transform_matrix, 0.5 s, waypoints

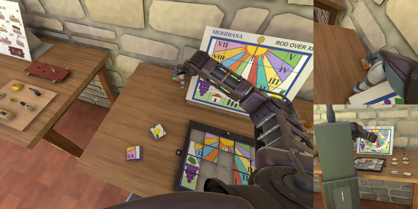R 565 -211 942, -1 1 -100, 100 1 -1, 75, tips 13 -5 105, 20 83 105, 6 83 106, -8 33 55, -18 33 50. Base. Camera 121 -16 1431, 55 -11 -83, -19 -98 0
matrix: -0.007 1.000 -0.007 0.565 1.000 0.007 0.008 -0.211 0.008 -0.007 -1.000 0.942; gripper: 0.075; thumb: 0.013 -0.005 0.105; index: 0.020 0.083 0.105; middle: 0.006 0.083 0.106; ring: -0.008 0.033 0.055; little: -0.018 0.033 0.050
base: 0.000 0.000 0.000

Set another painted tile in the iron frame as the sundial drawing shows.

matrix: 0.297 0.955 0.002 0.664 0.955 -0.297 0.000 -0.244 0.001 0.002 -1.000 0.910; thumb: 0.013 -0.004 0.105; little: -0.018 0.032 0.049
base: 0.000 -0.001 -0.001
